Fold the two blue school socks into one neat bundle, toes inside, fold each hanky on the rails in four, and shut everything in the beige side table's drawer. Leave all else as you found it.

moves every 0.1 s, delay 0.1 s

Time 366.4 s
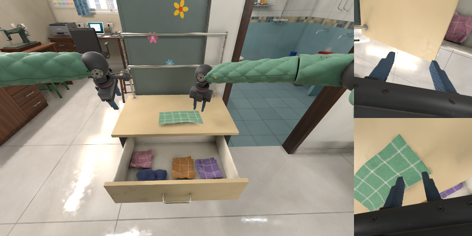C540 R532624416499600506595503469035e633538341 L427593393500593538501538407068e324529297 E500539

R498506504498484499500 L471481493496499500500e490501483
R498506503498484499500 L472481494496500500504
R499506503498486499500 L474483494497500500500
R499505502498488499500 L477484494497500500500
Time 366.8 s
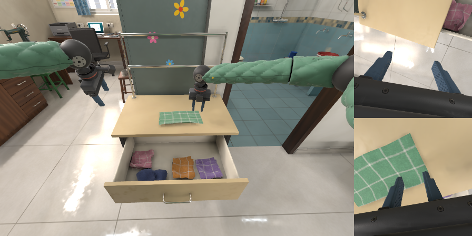C540 R531626418500600502600501492038e630540343 L415585391500595533502533405078e319530288 E500539

R499504501498491499500 L483488495
R500502500499494500503 L490491497498500501500
R501501500 L495495498
R502500499500499500500
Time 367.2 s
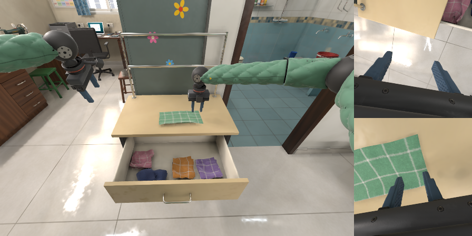C540 R530628419500600500600500504040e629542344 L408581389500596530502530405078e318530285 E500539

R501499499
hold
hold
hold
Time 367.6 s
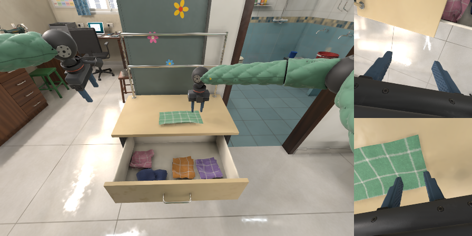C540 R530629419500600500600500504041e629542344 L408581389499596530502530404078e318530284 E500539

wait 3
R502498499 L502498499
hold
hold
R501499499
hold
R501500499
R501503499500499500500
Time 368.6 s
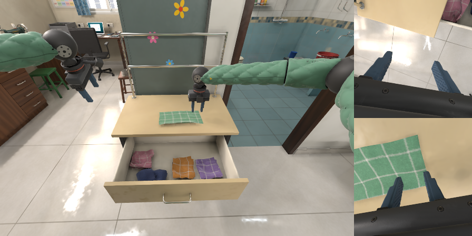C540 R531629419500600500600500504041e629542344 L408581389499596530502530404078e318530285 E500539

R501507500500498500497
R501511500500497499500
R501513500501496499500
R501514500
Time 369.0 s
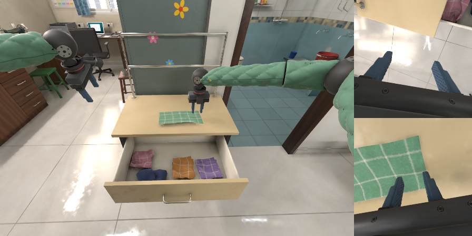C540 R530632419501600500600499507038e628544345 L408581389499596530502530404078e318530285 E500539

R501513500500498500500
R501511499
R501509499
R501505499
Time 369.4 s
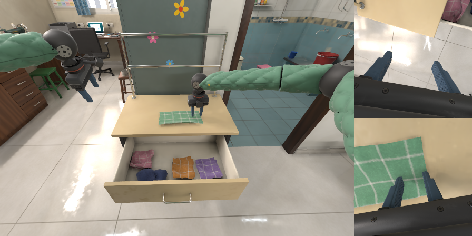C540 R531638419502600500599498510038e627547346 L408581389499596530502530404078e318530285 E500539

hold
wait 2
R501500499
R501501499
R501502499
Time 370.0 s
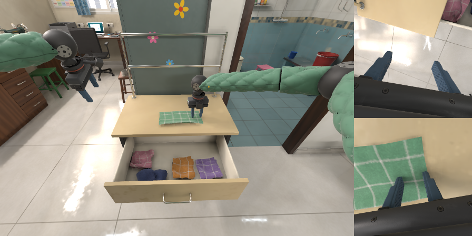C540 R531640419501600500599499510038e627548346 L408581389499596530502530404078e318530285 E500539

R501502499
R501502499
R501501499
R501502499
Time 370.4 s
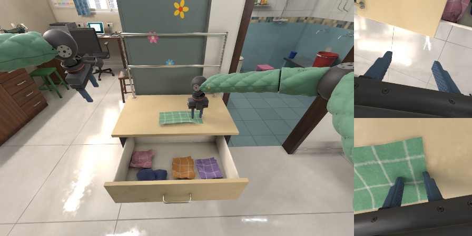C540 R531641419501600500599499510038e627548346 L408581389499596530502530404078e318530285 E500539

L501498499
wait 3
R500501499
R500501499500500501500
hold
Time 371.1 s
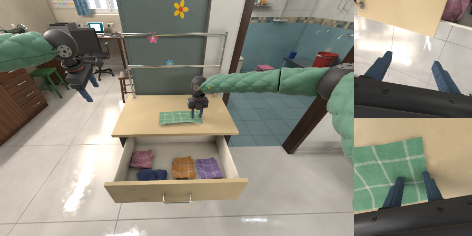C540 R531641420501600500599499510038e627549346 L408581389499596530502530404078e318530285 E500539

hold
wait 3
R501502499500500500495
R500502499
R499502499500500500490
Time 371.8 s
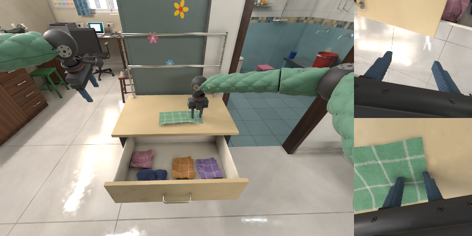C540 R531641420501600500600499510033e627549346 L408581389499596530502530404078e318530285 E500539

hold
R499502498500500501497
R498501498
R498502498500500500497
